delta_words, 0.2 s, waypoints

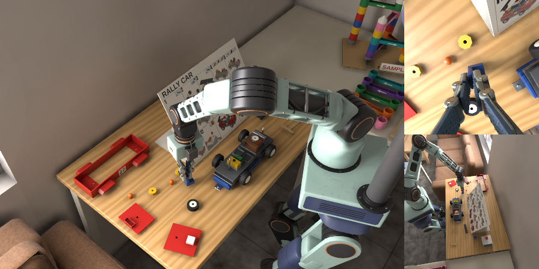R -41 1073 836, 0 100 0, 86 0 51, 8. Base. Camera 1138, 1 73 69, 100 -1 0

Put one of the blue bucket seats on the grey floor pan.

R right 22 up 29 away 11 ccw 2 close 8 B500500500
